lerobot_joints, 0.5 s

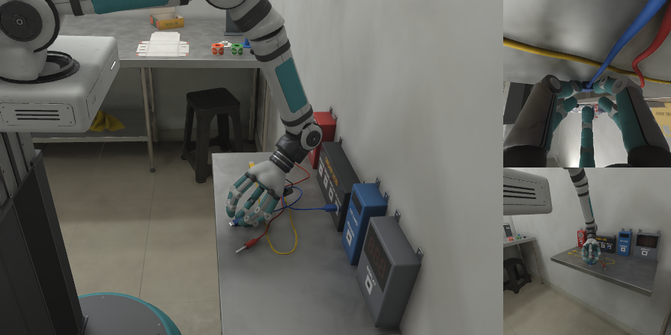R joints -10 74 81 162 -70 -46, 450 -3 827, -62 -41 -67, -13 -79 60, 34, tips 0 -23 147, 24 -6 147, 15 21 147, -16 21 147, -23 -7 147. Torso joints 825. Camera 398 -819 1511, 8 83 -55, 100 -6 4
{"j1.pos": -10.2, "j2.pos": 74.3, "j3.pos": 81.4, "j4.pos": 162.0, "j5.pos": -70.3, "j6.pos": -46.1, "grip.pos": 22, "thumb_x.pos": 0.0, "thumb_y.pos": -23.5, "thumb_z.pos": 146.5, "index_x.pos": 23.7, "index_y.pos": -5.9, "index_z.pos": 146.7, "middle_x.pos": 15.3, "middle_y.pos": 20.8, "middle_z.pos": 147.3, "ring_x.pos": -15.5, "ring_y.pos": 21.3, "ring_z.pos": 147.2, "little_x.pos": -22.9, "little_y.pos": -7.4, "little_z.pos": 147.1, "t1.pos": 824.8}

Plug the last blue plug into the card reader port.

{"j1.pos": -10.1, "j2.pos": 75.2, "j3.pos": 80.7, "j4.pos": 162.0, "j5.pos": -70.4, "j6.pos": -46.1, "grip.pos": 11, "thumb_x.pos": 0.0, "thumb_y.pos": -23.6, "thumb_z.pos": 146.3, "index_x.pos": 9.5, "index_y.pos": -3.4, "index_z.pos": 145.8, "middle_x.pos": 6.6, "middle_y.pos": 9.4, "middle_z.pos": 146.2, "ring_x.pos": -7.0, "ring_y.pos": 9.4, "ring_z.pos": 147.0, "little_x.pos": -9.2, "little_y.pos": -2.9, "little_z.pos": 146.1, "t1.pos": 824.6}
